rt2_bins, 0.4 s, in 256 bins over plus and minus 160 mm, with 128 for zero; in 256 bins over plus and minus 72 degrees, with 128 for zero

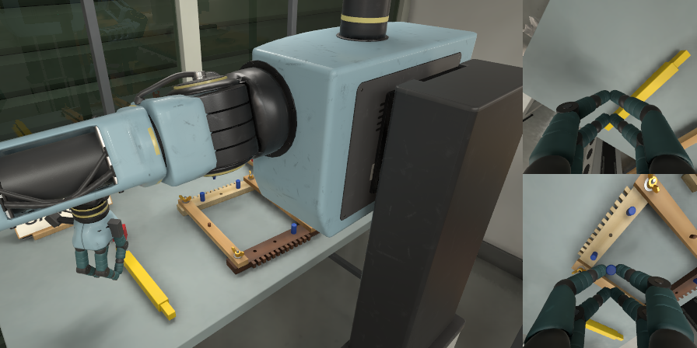R 498 -32 130, -3 7 -100, -81 -58 -2, 9, tips 18 -11 131, 19 15 131, -19 7 130, -19 -5 131. L 335 325 107, 0 -1 -100, 64 -77 1, 0, tips 19 6 131, 19 -7 131, -19 -7 130, -19 6 130. Base. Camera -270 458 641, 65 -56 -50, -65 -76 1

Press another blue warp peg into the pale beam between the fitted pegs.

0 135 113 127 100 106 154 255 128 128 128 128 128 128 128 128 128 128 128 128 128 128 128 128 128 128 255 128 128 128 128 128 128 128 128 128 128 128 128 128 128 128
